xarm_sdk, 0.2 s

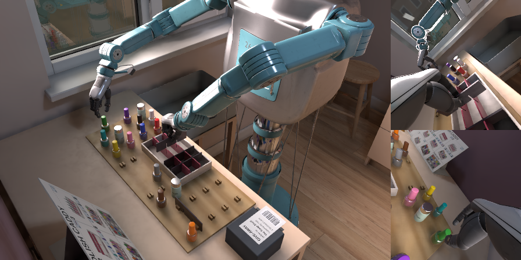R 536 -369 105, 5 1 -100, 92 39 5, 17, tips 15 24 125, 15 69 126, 7 43 74. L 415 -97 94, 2 -11 -99, -11 99 -11, 0, tips 15 -40 124, 16 -54 125, 6 -45 64. Base. Camera 947 677 922, -49 -59 -64, -78 63 1
right.set_servo_cartesian([536.5, -369.1, 105.4, 177.1, 0.3, 112.7])
right.set_gripper_position(147)
right.move_thumb(14.7, 24.3, 124.7)
right.move_index(14.8, 68.8, 126.0)
right.move_middle(6.6, 43.1, 74.0)
left.set_servo_cartesian([414.8, -97.4, 93.8, -173.6, 0.5, -173.5])
left.set_gripper_position(0)
left.move_thumb(15.2, -40.2, 124.0)
left.move_index(16.3, -53.6, 125.4)
left.move_middle(6.2, -45.0, 63.7)
base.move(0.0, 0.0, 0.0)

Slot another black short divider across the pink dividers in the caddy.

right.set_servo_cartesian([536.8, -369.0, 105.3, 177.1, 0.3, 112.7])
right.set_gripper_position(145)
right.move_thumb(14.8, 24.2, 124.8)
right.move_index(15.0, 68.0, 126.0)
right.move_middle(6.6, 43.2, 74.3)
left.set_servo_cartesian([414.8, -97.5, 91.8, -173.2, 0.1, -173.5])
left.move_thumb(15.4, -48.0, 122.1)
left.move_index(17.4, -47.4, 123.3)
left.move_middle(6.2, -44.9, 63.5)
base.move(-0.1, 0.1, 0.0)
